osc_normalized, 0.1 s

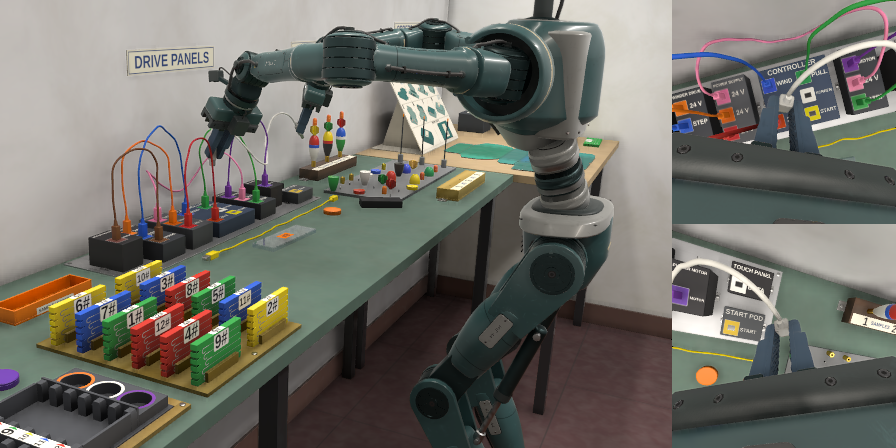R 615 -73 982, 39 -10 -92, 42 -86 28, 13. L 614 315 976, 51 -9 -86, -42 -89 -16, 13. Base. Camera -287 1636 1282, 40 -87 -28, -90 -43 4

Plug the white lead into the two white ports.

[0.122, 0.033, -0.014, 0.073, -0.067, -0.068, 1.00, 0.079, -0.031, -0.026, -0.046, -0.043, 0.085, 1.00, 0.000, 0.000, 0.000]
